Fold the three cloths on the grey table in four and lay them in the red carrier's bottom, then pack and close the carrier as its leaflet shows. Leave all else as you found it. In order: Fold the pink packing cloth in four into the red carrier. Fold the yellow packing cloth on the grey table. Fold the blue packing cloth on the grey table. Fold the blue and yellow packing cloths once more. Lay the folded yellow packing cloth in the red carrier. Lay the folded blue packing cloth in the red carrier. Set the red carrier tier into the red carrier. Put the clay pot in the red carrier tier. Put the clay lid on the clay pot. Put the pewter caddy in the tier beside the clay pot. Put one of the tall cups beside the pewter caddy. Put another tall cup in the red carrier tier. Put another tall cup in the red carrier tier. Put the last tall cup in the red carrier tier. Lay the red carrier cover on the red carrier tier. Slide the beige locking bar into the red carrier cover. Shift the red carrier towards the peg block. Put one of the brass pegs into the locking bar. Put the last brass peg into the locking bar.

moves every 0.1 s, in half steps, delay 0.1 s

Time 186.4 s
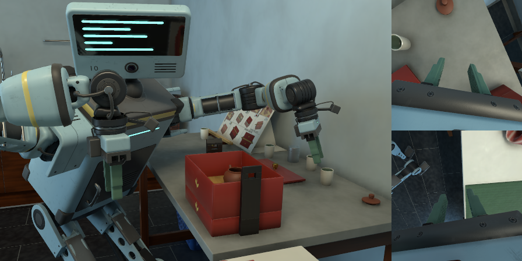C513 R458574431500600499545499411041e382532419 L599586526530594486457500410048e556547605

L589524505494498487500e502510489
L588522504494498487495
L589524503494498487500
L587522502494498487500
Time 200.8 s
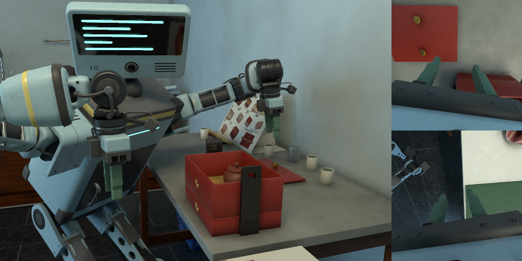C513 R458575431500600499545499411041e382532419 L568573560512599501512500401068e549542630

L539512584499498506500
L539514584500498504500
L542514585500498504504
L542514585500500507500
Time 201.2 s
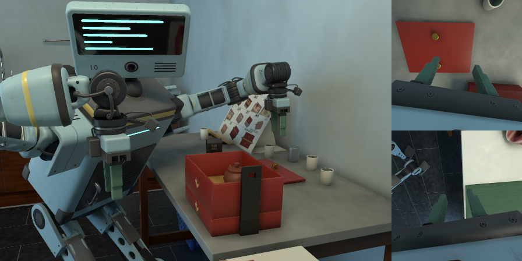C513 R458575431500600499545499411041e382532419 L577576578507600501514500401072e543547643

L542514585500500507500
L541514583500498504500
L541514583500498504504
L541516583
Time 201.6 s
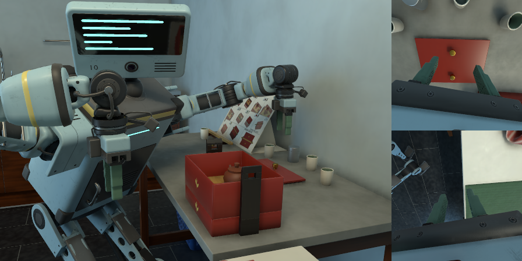C513 R458575431500600499545499411041e382532419 L586579597502600500514500401076e538551651

L541520583499500503500
L541526583499500503500
L541530580
L541530580
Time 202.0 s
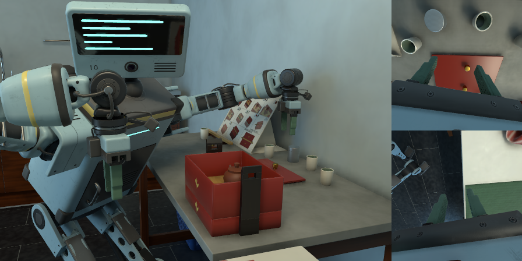C513 R458575431500600499545499411041e382532419 L595584615500600500514500401076e535554655

L538530578
L531526563
L522520545
L512508523
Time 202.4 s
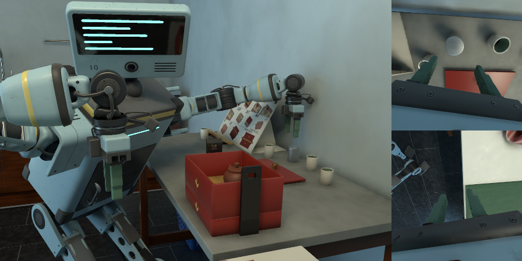C513 R458574431500600499545499411041e382532419 L603590630500600500514500401076e533556657

L504502507
hold
L500500500
L500502500
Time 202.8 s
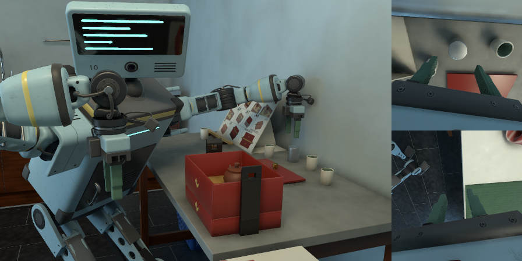C513 R458575431500600499545499411041e382532419 L604591632500600500514500401076e533556657

L503510501
L504520500500500500497
L509532499
L512542500500500500496
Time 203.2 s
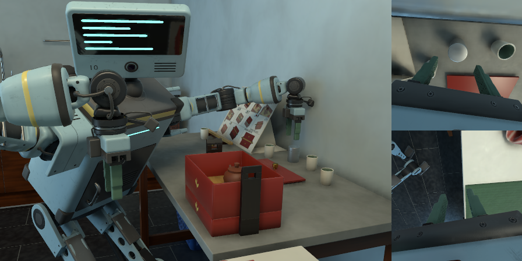C513 R458575431500600499545499411041e382532419 L604594632500600500514500401073e533557657

L510544501
L507542500
L503538501
L500536500
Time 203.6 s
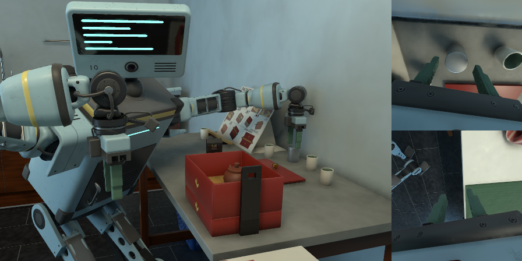C513 R458575431500600499545499411041e382532419 L606603632500600500514500401070e534558657

L500534500
L500534500
L500528500
L500520500
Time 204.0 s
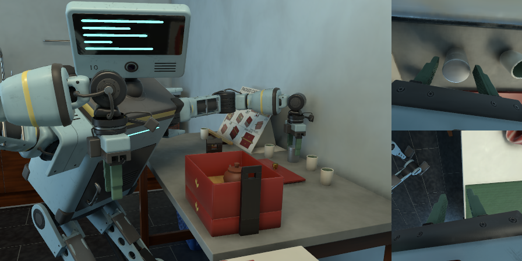C513 R458575431500600499545499411041e382532419 L606611632500600500514500401070e533559657

L500510500
hold
hold
hold
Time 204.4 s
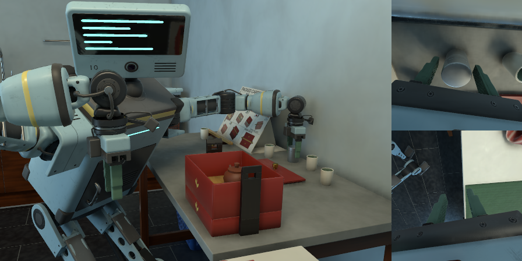C513 R458575431500600499545499411041e382532419 L606613632500600500514500401070e533560657

L500500500500500500496
hold
L500500500500500500496
hold
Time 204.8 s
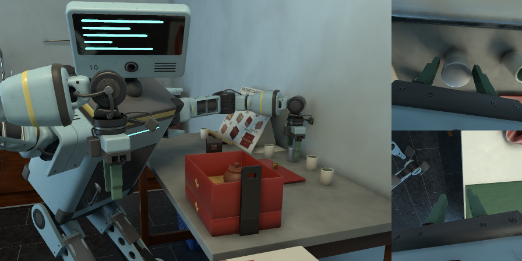C513 R458575431500600499545499411041e382532419 L606613632500600500514500401062e533560657

L500500500500500500496
hold
L500500500500500500496
hold
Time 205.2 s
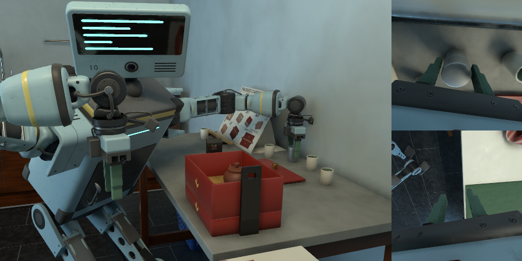C513 R458575431500600499545499411041e382532419 L606613632500600500514500401054e533560657

L500500500500500500496
hold
L500500500500500500496
hold
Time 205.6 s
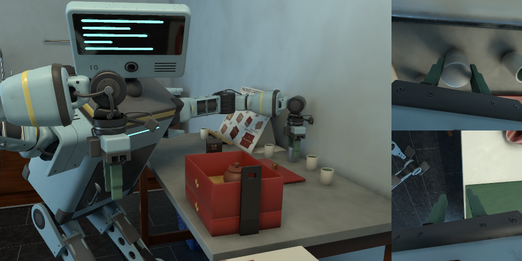C513 R458575431500600499545499411041e382532419 L606613632500600500514500401047e533560657

L500500500500500500496
hold
hold
hold
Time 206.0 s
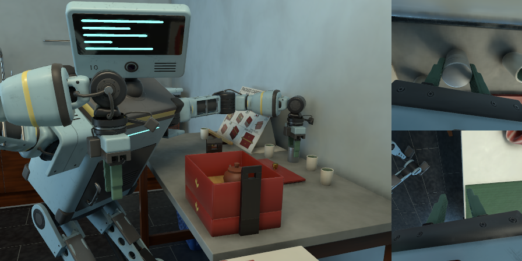C513 R458575431500600499545499411041e382532419 L606613632500600500514500401047e533560657

hold
hold
hold
hold
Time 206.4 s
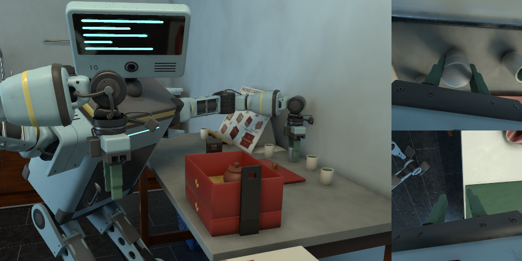C513 R458575431500600499545499411041e382532419 L606613632500600500514500401047e533560657

L500492500
L500484500
L501476497
L500470496
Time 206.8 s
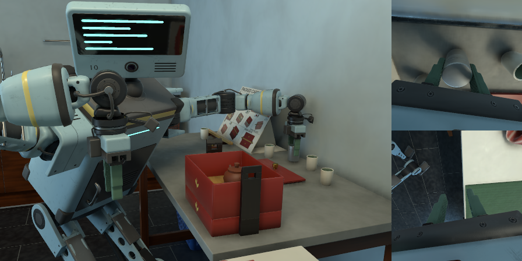C513 R458575431500600499545499411041e382532419 L606611632500600500514500401047e533560657

L497464488500504500500
L492462477500508500500
L484460460500512500500
L480458446500516500500
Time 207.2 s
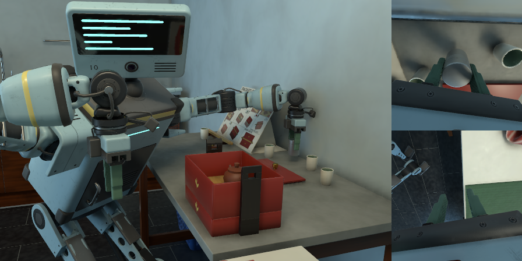C513 R458574431500600499545499411041e382532419 L605603628500600500511500401047e534559657

L478454436500520500500
L476454428500524500500
L475454426500524500500e516484480
Re501494502 L475454426500524500500e518480477
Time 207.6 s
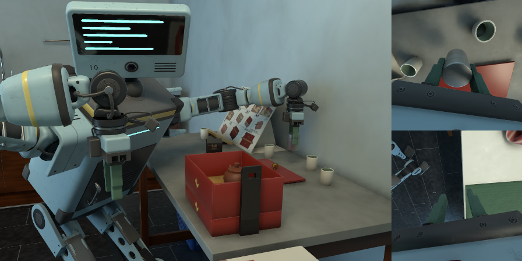C513 R458575431500600499545499411041e382532419 L600593614500600500495500400047e536557654

L473458424498524501500
L473462424501524502500
L472466423500524500500
L470474419500526500500
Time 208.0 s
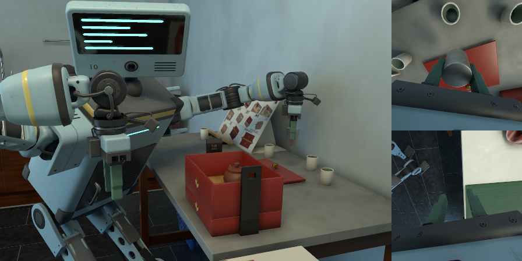C513 R458575431500600499545499411041e382531419 L594584597500600501477501403047e540554649

L471480417498526501500
L471484417498526501500e522480460
L469486418500524500500
L468486416500524500500
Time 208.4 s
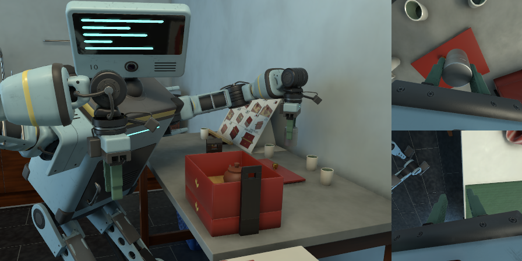C513 R458575431500600499545499411041e382531419 L588581580500600500458500409047e545551641

L470488415500526500500
L471488417500526500500
L471486417500526500500
L470486415498526501500e518480439
